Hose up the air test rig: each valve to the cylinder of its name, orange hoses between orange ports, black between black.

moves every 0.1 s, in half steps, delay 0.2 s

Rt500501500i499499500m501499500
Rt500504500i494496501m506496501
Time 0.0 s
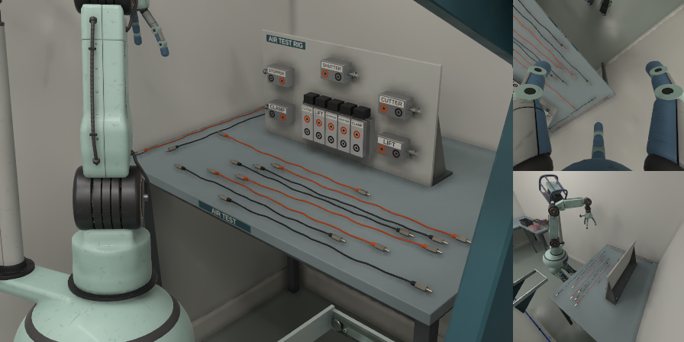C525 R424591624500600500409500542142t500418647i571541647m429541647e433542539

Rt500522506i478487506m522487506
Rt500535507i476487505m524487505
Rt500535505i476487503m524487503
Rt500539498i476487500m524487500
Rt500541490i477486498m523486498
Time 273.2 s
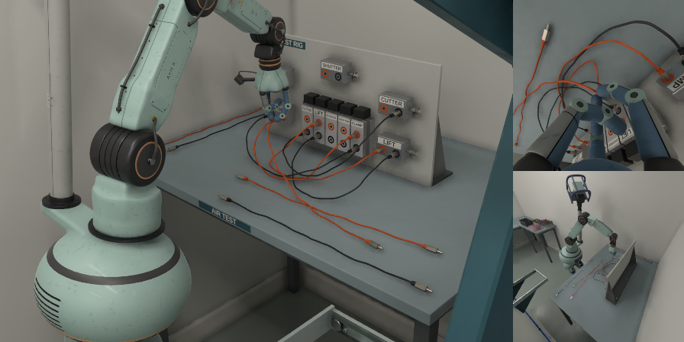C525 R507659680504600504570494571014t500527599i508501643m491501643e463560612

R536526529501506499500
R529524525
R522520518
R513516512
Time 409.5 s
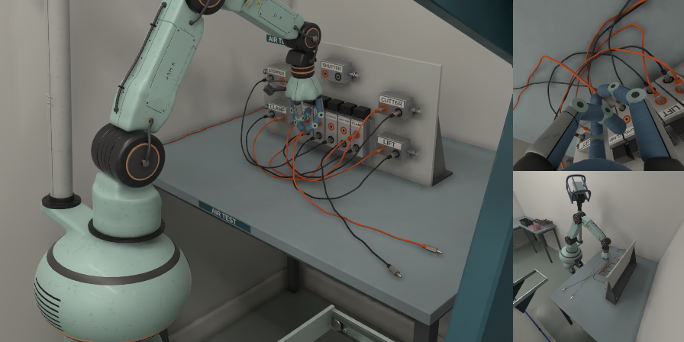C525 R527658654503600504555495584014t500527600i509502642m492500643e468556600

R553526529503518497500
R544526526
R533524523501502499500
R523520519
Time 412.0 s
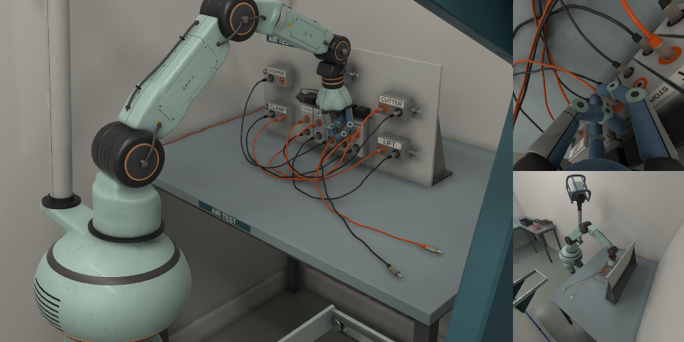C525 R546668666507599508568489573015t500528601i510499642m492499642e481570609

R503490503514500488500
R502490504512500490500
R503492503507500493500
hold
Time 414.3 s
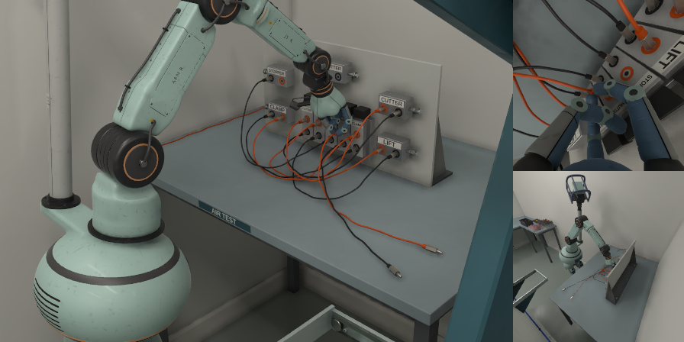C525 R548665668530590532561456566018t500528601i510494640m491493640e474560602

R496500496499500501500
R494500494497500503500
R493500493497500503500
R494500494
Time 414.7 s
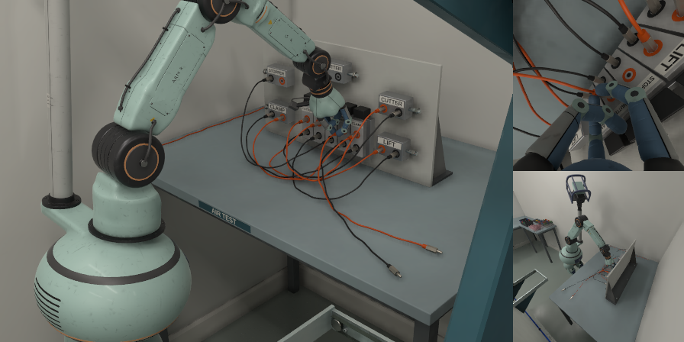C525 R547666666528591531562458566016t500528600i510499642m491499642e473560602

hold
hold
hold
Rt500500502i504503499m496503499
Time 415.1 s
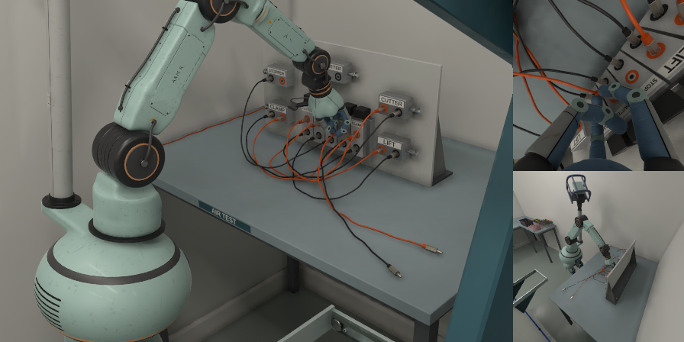C525 R546666666527591530562459567016t500528600i510503643m491503643e473560602

Ri507504499m493504499
Rt500500499i507504499m493504499
Rt500499498i509505501m491505501
Ri503503503m497503503
Ri499501503m501501503
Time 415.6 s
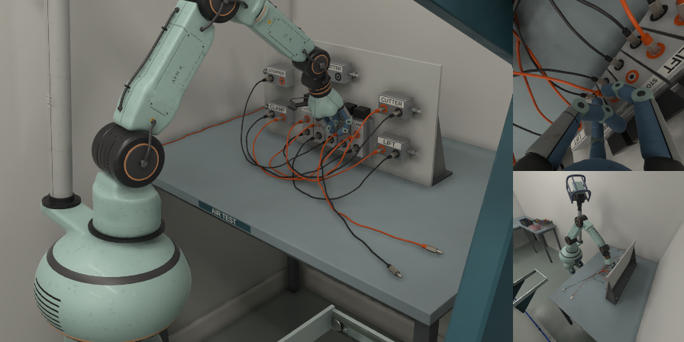C525 R546666665528591530562459567025t500528601i515507642m485506642e473560601

Ri496499502
Rt500500501i497499502m503500502
hold
Rt500501501
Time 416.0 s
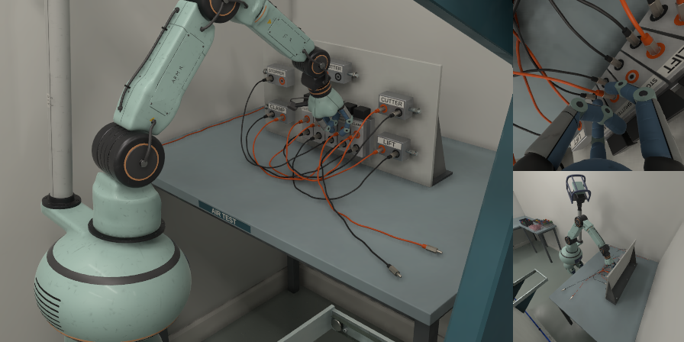C525 R546666665528591530562459567026t500527600i516508645m484508645e473560602

Rt500501502
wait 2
R496502496501502499500
R490506493503506497500
R487508490503508497500
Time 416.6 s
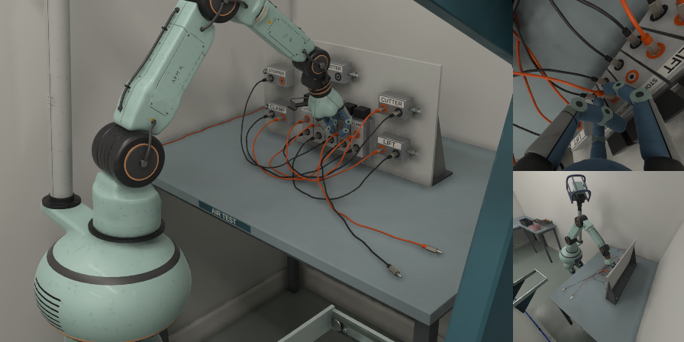C525 R546666665528591530562459567026t500529603i515508646m485509646e473559601

R490506490503506497500
hold
R499502499500502500500
hold
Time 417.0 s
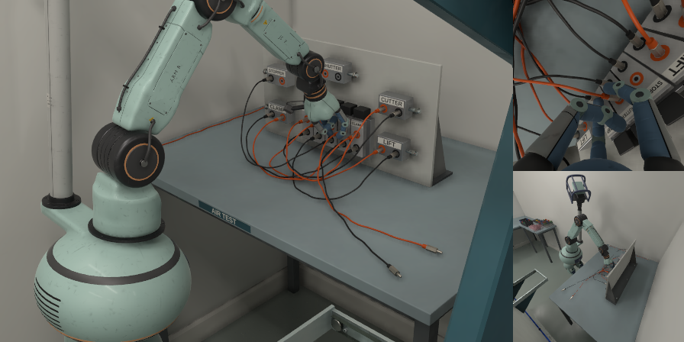C525 R544667663531590531564456563026t500529603i515508646m485509646e471558600

R500500500
Ri493496500m507496500
Ri487493493m513492493
Ri486493493m514492493
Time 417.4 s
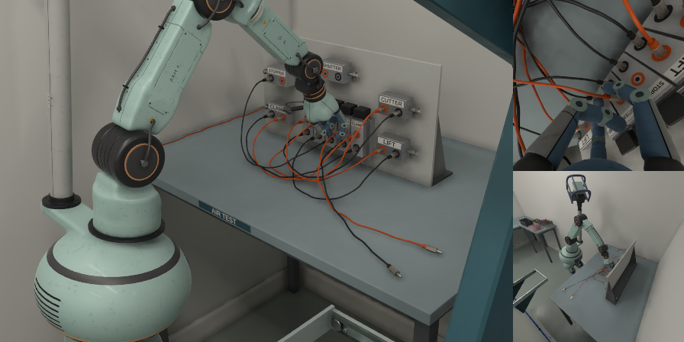C525 R544667663531590531565456562025t500529603i514508646m486508646e471558601

Ri487493492m513493492
Ri487494492m514493491
Ri486494491
Rt500499498i486495492m515495491
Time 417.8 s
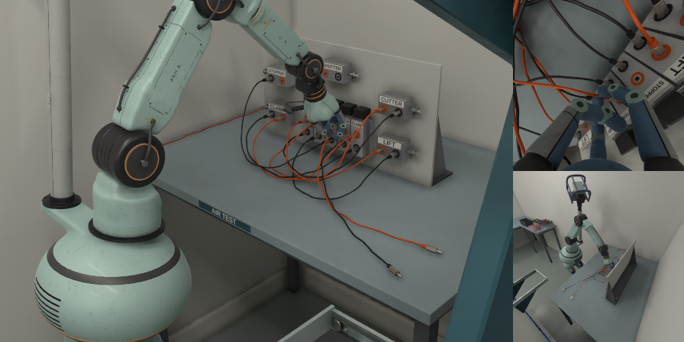C525 R544667664531590531565456562014t500528603i508502643m492503643e471558601

Rt500499497i488496493m515495490
Ri489496494m514495491
Rm515496490
Rm515495490
Rt500500501m513495492
Rm511496493
Rt500501502
R501498501t500501502
R504496504m511496494
R507498510t500500498i485497491m516496490
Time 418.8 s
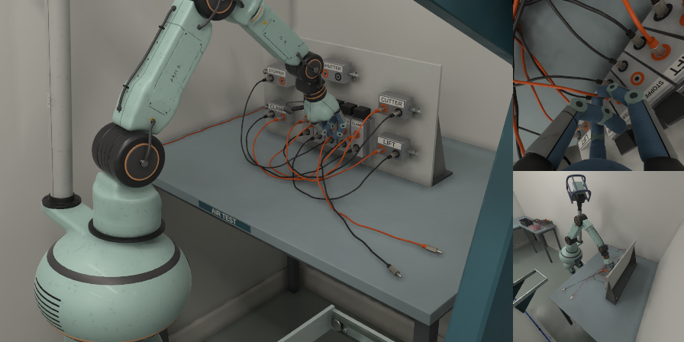C525 R544667664531590531565456562013t500528601i508501643m492502643e471558601

R510500512t500499497i484498490m516498490
R514500514i485500492m515500492
R517498514m514502493
R517500517i486504495m513504495
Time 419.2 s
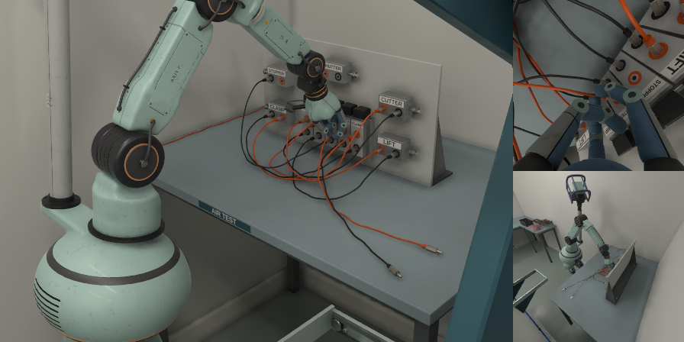C525 R545667665531590530565457563014t500528600i507496641m492496641e472560602

R520500519t500500501i487506496m513506496
R522500521
R525500523
R522500521
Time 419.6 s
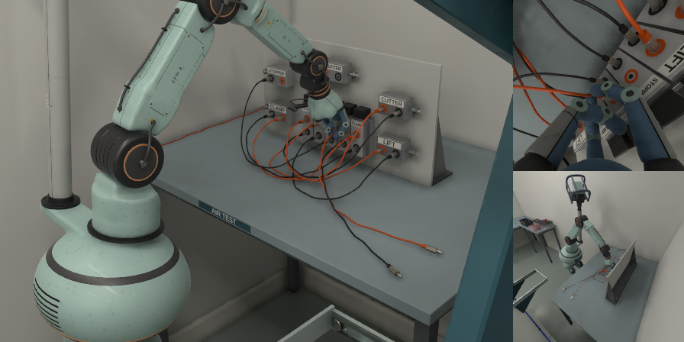C525 R547667667530590530565457563019t500528600i507490638m492490639e474561603

Rt500501502
Rt500500499
hold
R513500512
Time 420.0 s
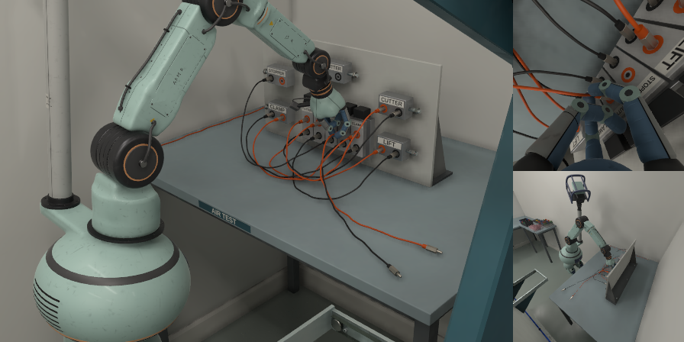C525 R548667668530590530565457563021t500528600i507488637m492488638e474562604

R504500504
R494500494
R490500490
R490500490t500500501i486507495m514507495
R491498492t500501502i485503493m516503493
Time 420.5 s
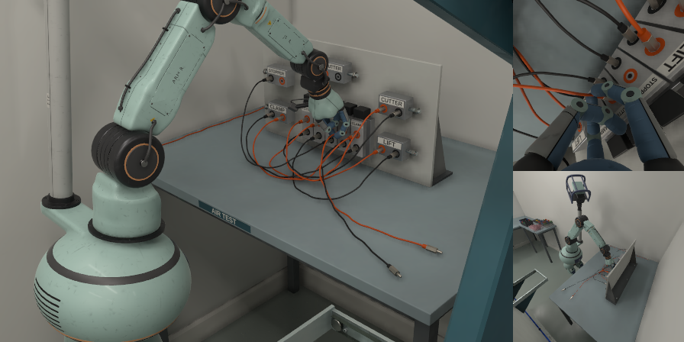C525 R546667666531590530565457563014t500528599i507496641m492496641e473560602

R493498493t500501503i484500492m517500492
R494498494i486499493m513500494
Rt500499499i486498492m514499493
Rt500499498m514498492
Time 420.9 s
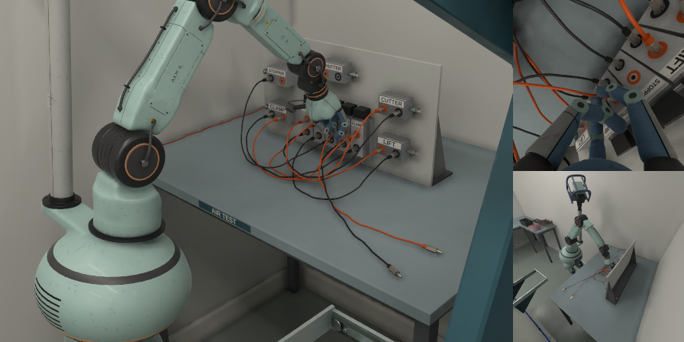C525 R545667665531590531565456562013t500528602i507501643m492501643e472559601

Rt500499498
Ri505506503m496503500
Ri508507504m493504500
Ri510509504
Rt500501501i509507503m492504500
Rt500501502i503502501m495503502
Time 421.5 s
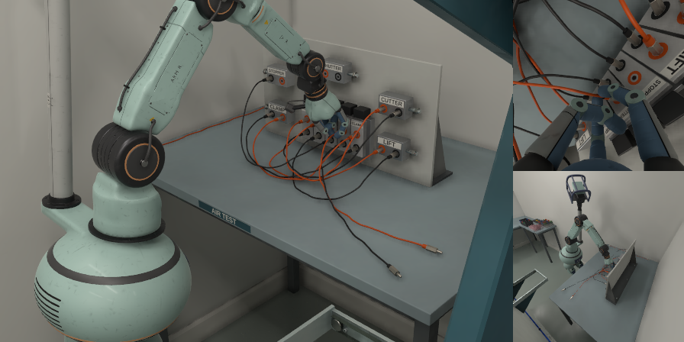C525 R545667665531590531565456562019t500527600i511506646m488504643e472559601

Rm499503502
Ri498498499m501501502
Rt500500501m502501502
hold
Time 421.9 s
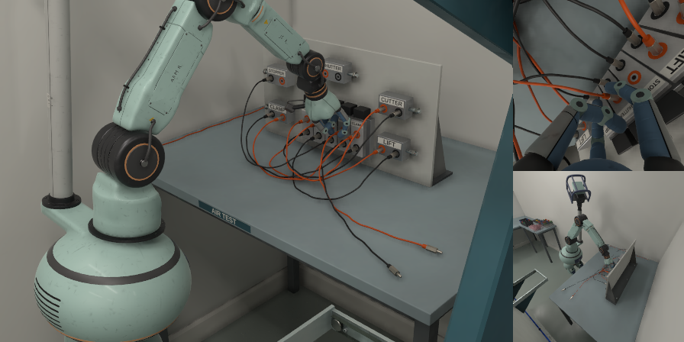C525 R545667665531590531565456562028t500529602i516509647m484508646e472559601

Rm501500501
hold
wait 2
R497486497
R493468493
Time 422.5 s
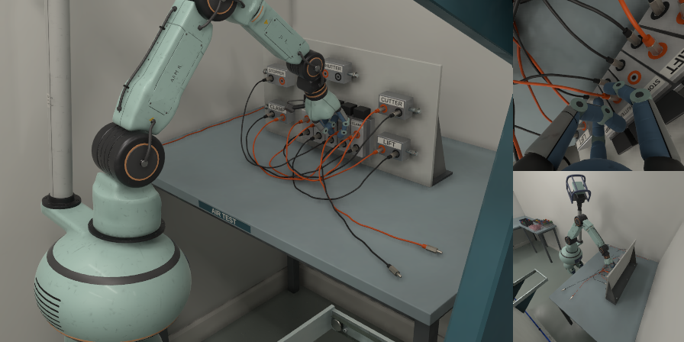C525 R545667665531590530565456562026t500528603i515509647m485509647e472559601

R486456489
R474448486
R452446484500498500500
R430450486500494500500
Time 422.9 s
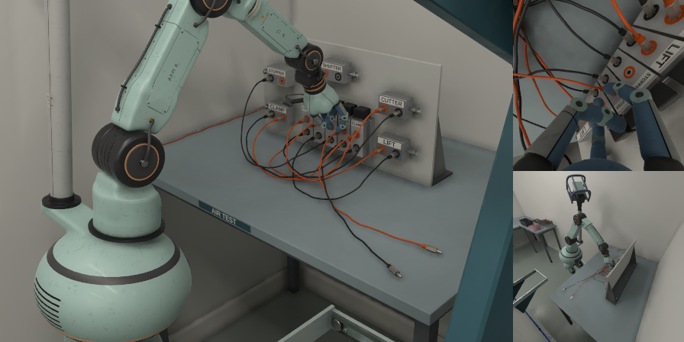C525 R542659663531590531565456562026t500529603i515509647m485509647e466554597

R415462493500486500500
R405474501500478500500
R398486508500470500500
R398494514500466500500
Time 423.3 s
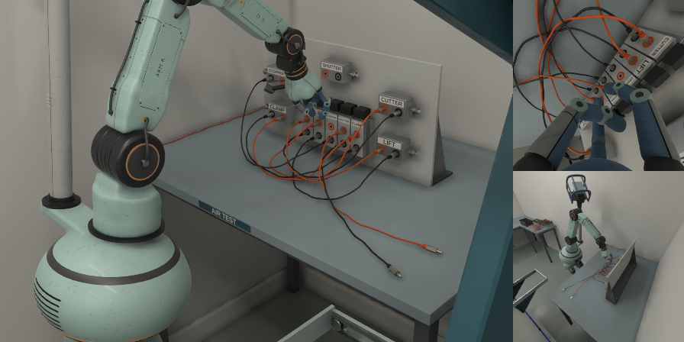C525 R526649661530589533559455567026t500528603i515509647m485509647e453546588

R399498519499464501500
R400502521499464501500
R406504523501464501500
R411506526501462501500
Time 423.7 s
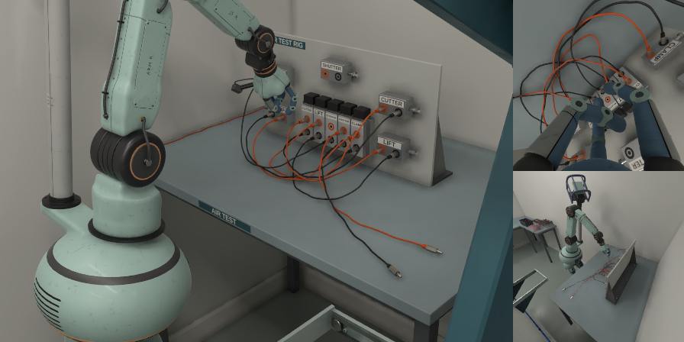C525 R504648664521589539540455580026t500528603i515509647m485509647e445542583

R414508526501462501500
R419508527501462501500
R417510529501462501500
R420512529500464503500
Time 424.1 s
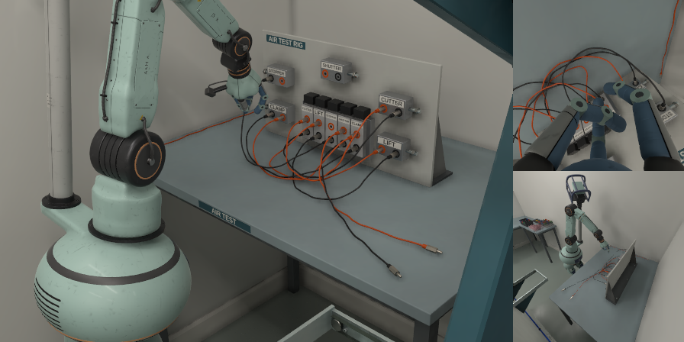C525 R484649669509589544517455588026t500529603i515509647m485509647e443541581

R419512530500462503500
R420512532501462501500
R419516533501462501500
R417518534501462501500
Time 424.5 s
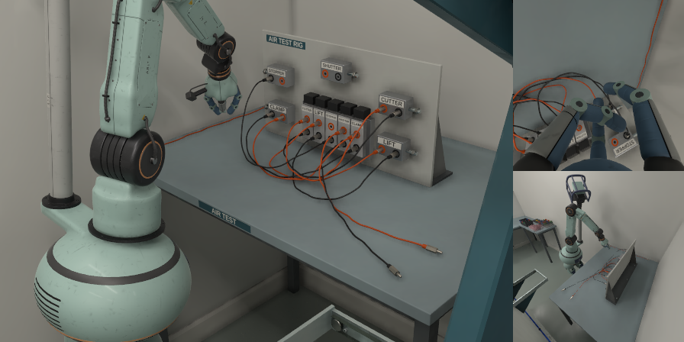C525 R465652675496589545492455589026t500528603i515509647m485509647e443542584

R415518537501464501500
R415520537501464501500
R412524540501464501500
R410528542501466501500
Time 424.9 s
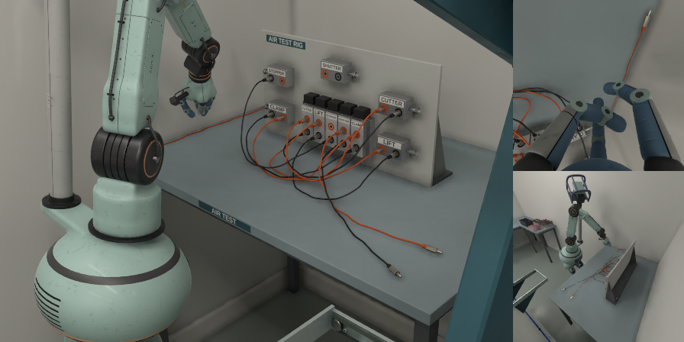C525 R446656683483589543468454583026t500529603i515509647m485509647e443544592

R410532542501468501500
R417534540501472501500
R426538537501478501500
R437540531501486501500
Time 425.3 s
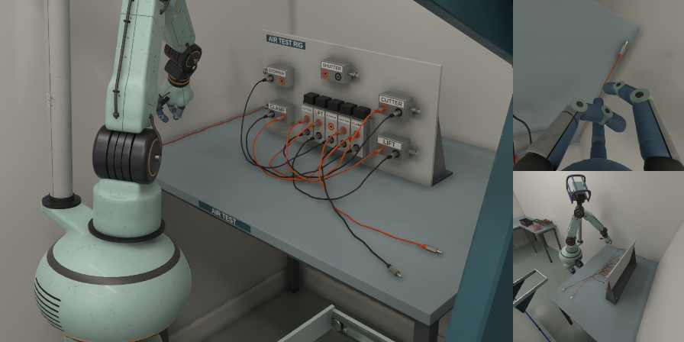C525 R427662691473589538448453572026t500528603i515509647m485509647e441549605

R451540522
R465538516
R478536509500500500500
R489530506
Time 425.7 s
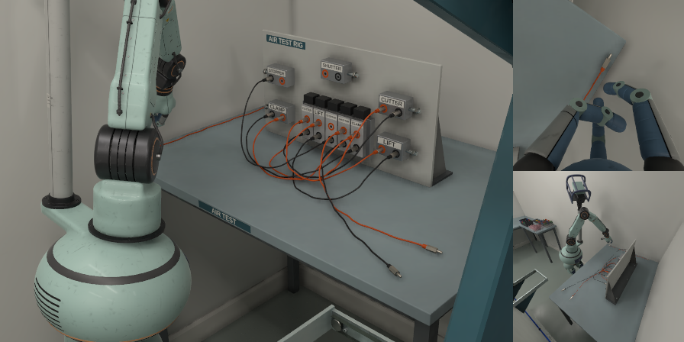C525 R414671697469588536442453567026t500529603i515509647m485509647e438554615

R497516503
hold
hold
hold
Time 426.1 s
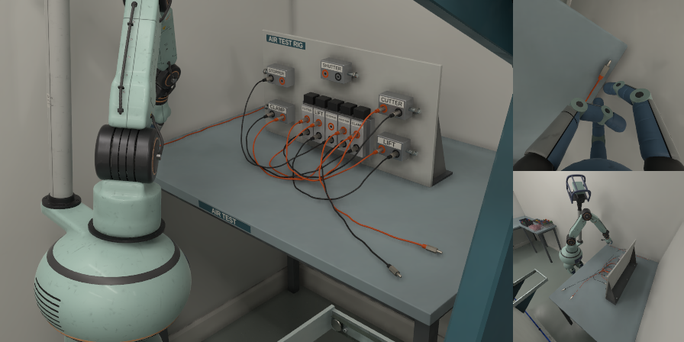C525 R411676698469588535442453567026t500528603i515509647m485509647e437557618

R486510509500498500500
R472522518
R465532522500496500500
R465536522
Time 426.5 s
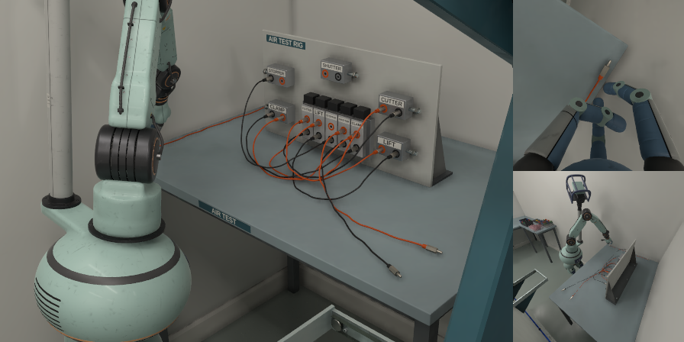C525 R409678699469588535442453566026t500528603i515509647m485509647e436558621

R472536518
R480534512
R489528506
R494522503
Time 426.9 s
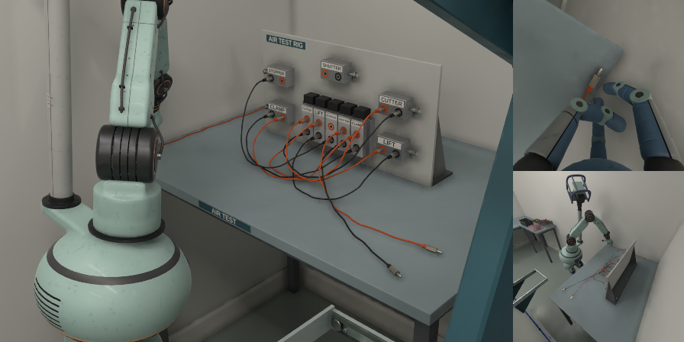C525 R403686704469588535440453565026t500529603i515509647m485509647e433564628

R499514501
R501506499
R506502494
R511500488
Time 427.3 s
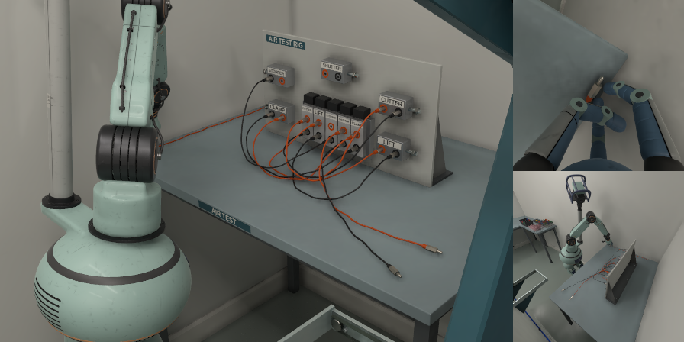C525 R402690704469588535441453565026t500528603i515509647m485509647e433566630

R517500483
R521500478
R522500477
R521500478
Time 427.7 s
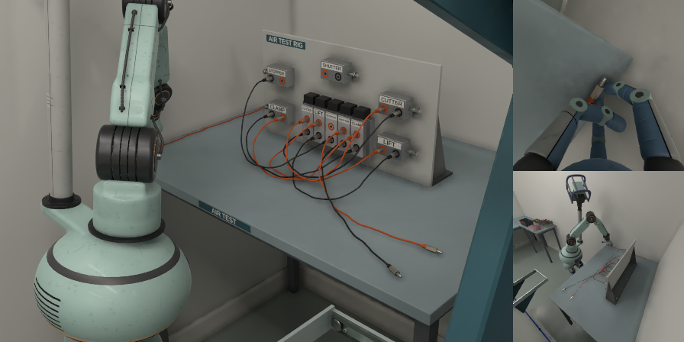C525 R404690701469588535441453565026t500529603i515509647m485509647e434565629

R517502483
R512500487
R506496494
R499490501
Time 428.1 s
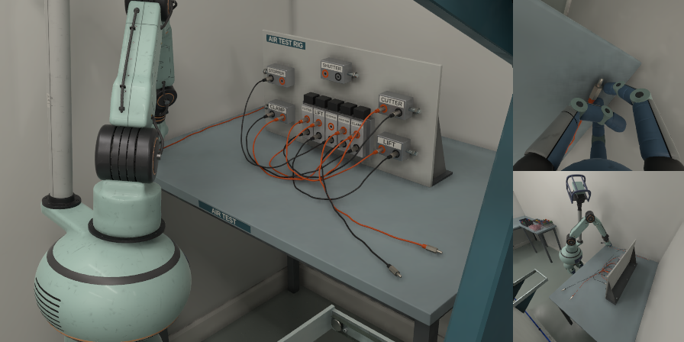C525 R408690697469588535441453565026t500528603i515509647m485509647e436563627

R497480503
R499472501
R500480500
R500494500
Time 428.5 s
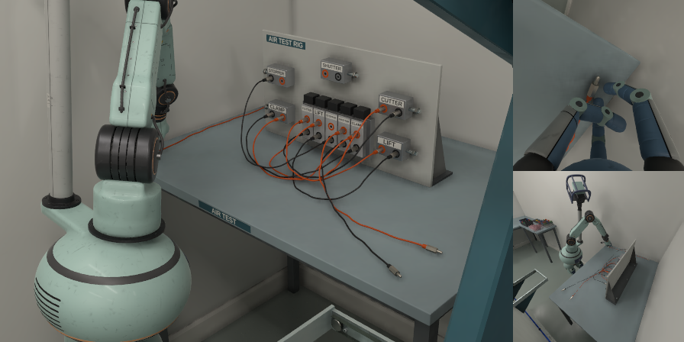C525 R409687697469588535441453565026t500529603i515509647m485509647e436561624

hold
hold
R500494503497484497500
R503488506497470494500
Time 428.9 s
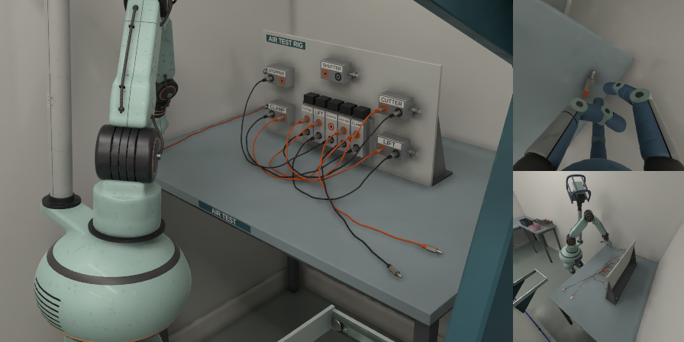C525 R409685697469588535441453565026t500528603i515509647m485509647e436561624

R504490507496466493500
R503492506494464492500
R502492504496464490500
R502492504497464492500
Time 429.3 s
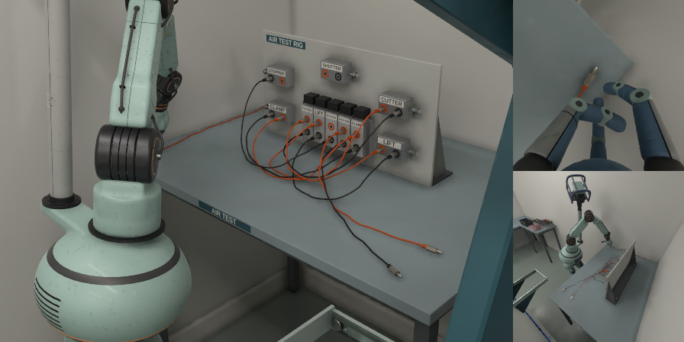C525 R409683698466591523424459550026t500528603i515509647m485509647e437562625

R502492504497464492500
R500494506498464490500
R500494506498464490500
R500492506498464490500
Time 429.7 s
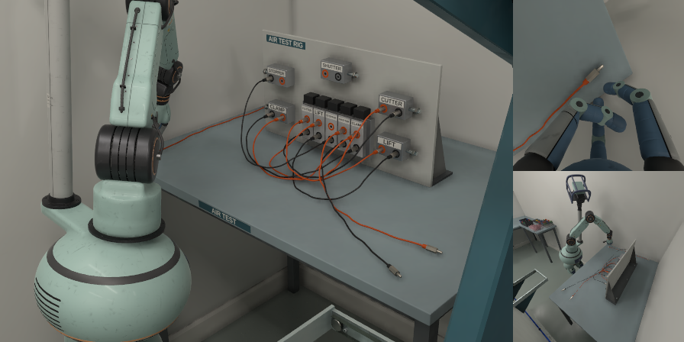C525 R409681699467594513410465527026t500529603i515509647m485509647e436564627

R500492506500466492500
R499494504500466492500
R499494504501464490500
R499494504501464490500
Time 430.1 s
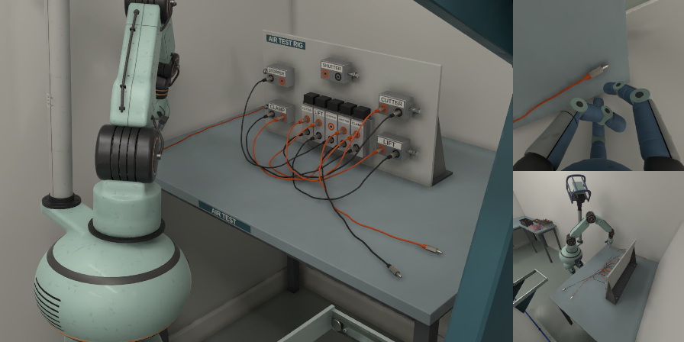C525 R410680700472596504404472502026t500528603i515509647m485509647e435566630

R500494503503466491500
R500492503503466491500
R499492504504464490500
R497494503505464491500
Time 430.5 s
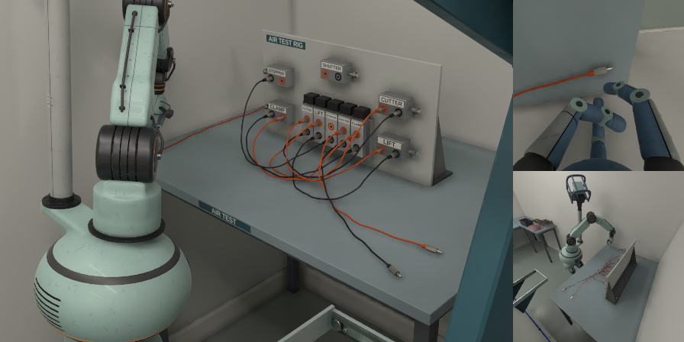C525 R410678700478598499406479475026t500529603i515509647m485509647e433567631

R497494503505464491500
R499492504505466491500
R499492504504466493500
R497492503506464494500
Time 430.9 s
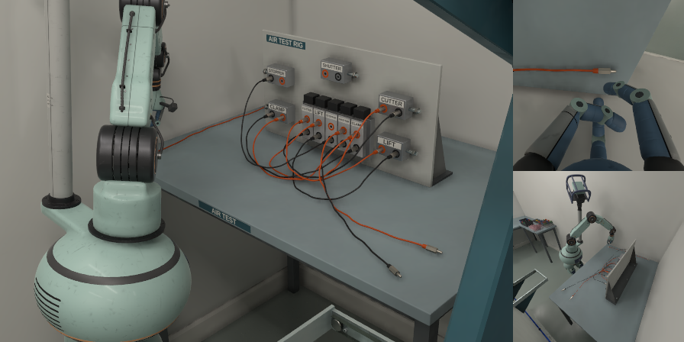C525 R410677701486599498415486449026t500528603i515509647m485509647e431567631

R499492501507464493500
R500490503508466494500
R500488503507470496500
R500488503504476496500
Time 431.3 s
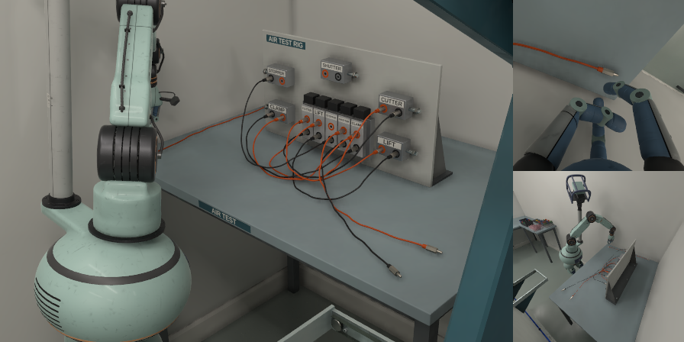C525 R409675702491600500432493427026t500528603i515509647m485509647e429566630

R499492501503486497500
hold
hold
hold
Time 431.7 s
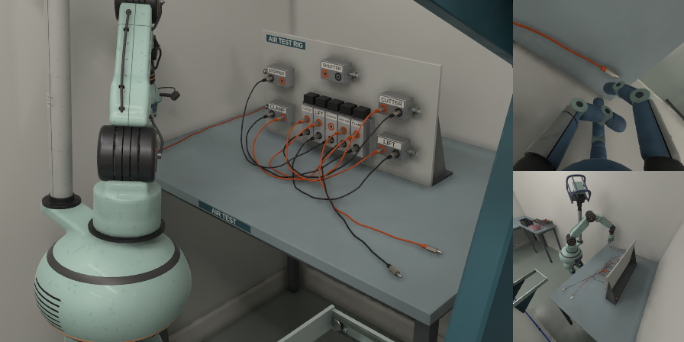C525 R409673702493600501441497420026t500529603i515509647m485509647e429565629

R506514497499500499500
R511528494496500496500
R513540495496500493500
R511546497494502492500
R508544497
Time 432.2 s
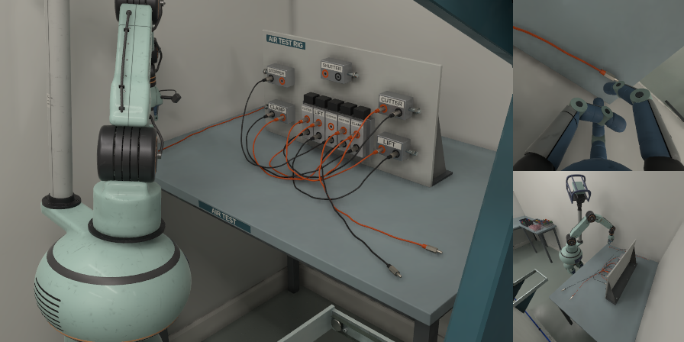C525 R411677701495600499440496420026t500528603i515509647m485509647e429567632

R504538496
R503530497
R501524499
R500516500
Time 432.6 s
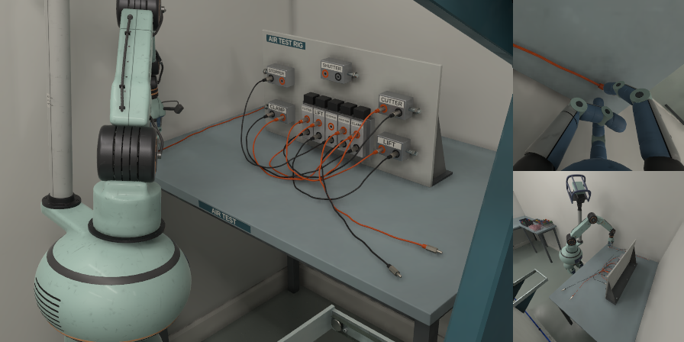C525 R413686700498600497440496420026t500529603i515509647m485509647e428571635

R500510500
hold
hold
Ri494497501m499501500
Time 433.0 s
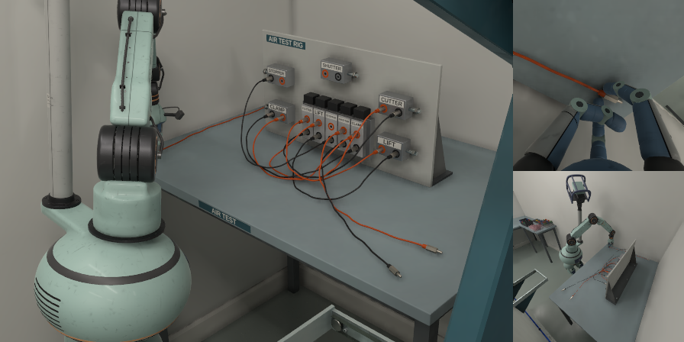C525 R413689700498600497440496420026t500528603i515509647m485509647e428572636

Ri488493494m506497500
Ri488493494m512493494
Ri491495494
Ri494498497m509496494
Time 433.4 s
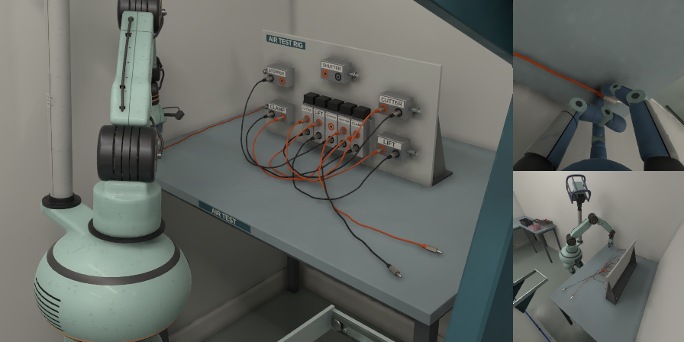C525 R413689700498600497440496420018t500528603i507503644m487507647e428572636

Ri492499497m506499497
Ri492499496m505500498
Ri491498495m504500499
Rt500499497m505500498
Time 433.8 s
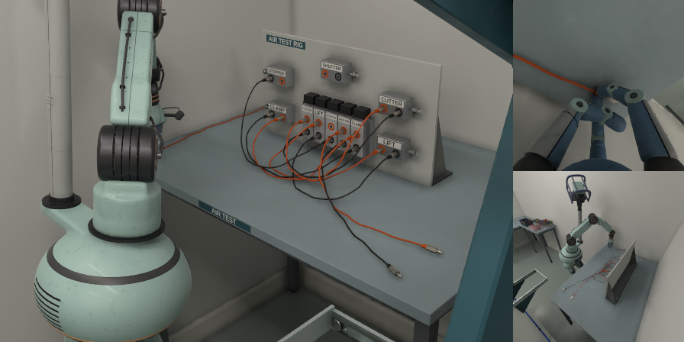C525 R413689700498600497440496420016t500528603i508502643m489505644e428572636

Ri491497495
Ri491497494
hold
hold
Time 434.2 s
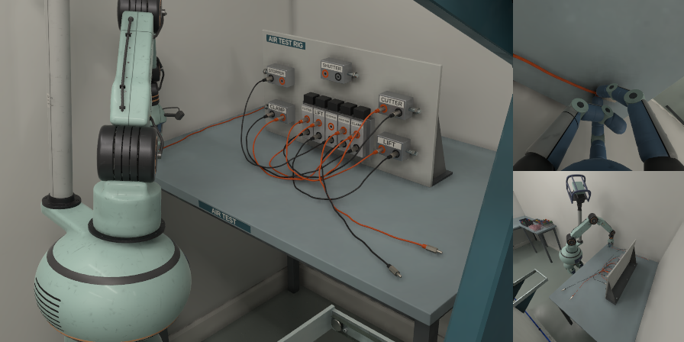C525 R413689700498600497440496420015t500527600i507501643m488505645e428572636

hold
hold
Rt500501501i497500499m502500499
Rt500501502i506504500m494503499
hold
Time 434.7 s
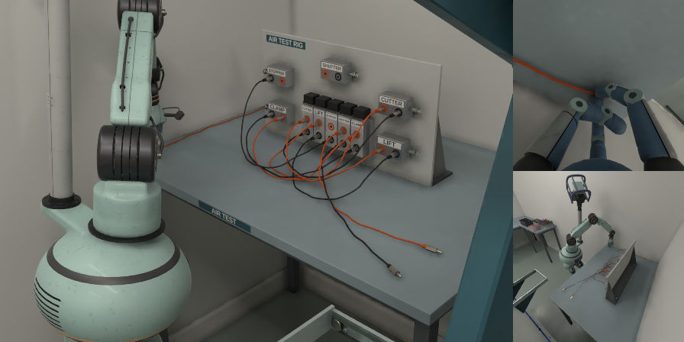C525 R413689700498600497440496420016t500527600i507499642m488505645e428572636

Rt500499498m494503499
Ri509506503m497502501
Ri505505504m501501502
Ri502504504m503500502
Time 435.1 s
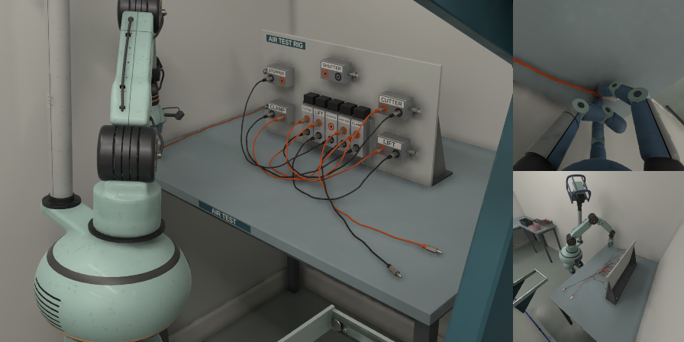C525 R413689700498600497440496420024t500528600i512503642m483508644e428572636

Ri499502502
Rt500500501i498501501m502499501
Ri498502501
Rt500501502
